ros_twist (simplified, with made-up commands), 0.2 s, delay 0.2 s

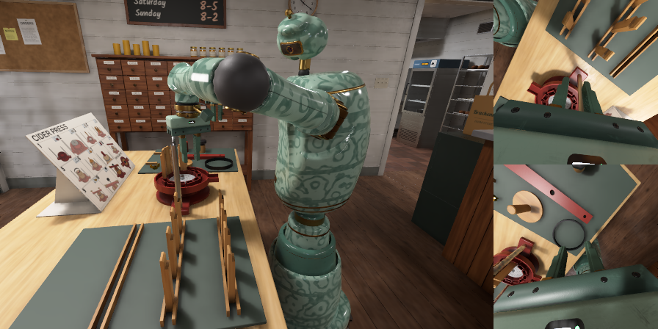R 420 -309 230, 0 1 -100, -59 -81 -1, 34. L 433 213 209, 0 0 -100, 83 56 0, 26. Base. Camera 271 875 442, 0 -93 -36, -100 -1 2

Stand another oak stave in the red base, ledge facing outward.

right_twist: {linear: {x: 0.000, y: 0.000, z: 0.000}, angular: {x: 0.00, y: 0.00, z: 0.00}}
right_gripper: {position: 0.034}
left_twist: {linear: {x: 0.053, y: 0.136, z: -0.094}, angular: {x: 0.00, y: 0.01, z: -0.68}}
left_gripper: {position: 0.026}
cmd_vel: {linear: {x: 0.000, y: 0.000}, angular: {z: 0.00}}
